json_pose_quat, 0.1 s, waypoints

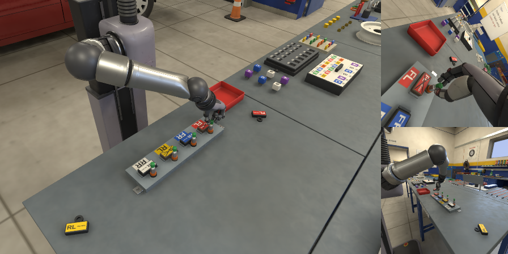R 450 22 925, 0 0 -100, 13 99 0, 13, tips 12 25 104, 20 51 105, 5 51 105, -8 34 55. Base. Camera 852 -548 1524, -49 55 -68, 72 69 4
{"arm": {"position": [0.450, 0.022, 0.925], "rotation": [0.002, -0.065, -0.998, -0.001], "gripper": 0.013, "thumb": [0.012, 0.025, 0.104], "index": [0.020, 0.051, 0.105], "middle": [0.005, 0.051, 0.105], "ring": [-0.008, 0.034, 0.055]}, "base": [0.000, 0.000, 0.000]}

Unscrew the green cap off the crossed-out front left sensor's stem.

{"arm": {"rotation": [0.002, -0.046, -0.999, -0.001], "gripper": 0.004, "thumb": [0.012, 0.028, 0.104], "index": [0.020, 0.044, 0.105], "middle": [0.005, 0.044, 0.105]}}
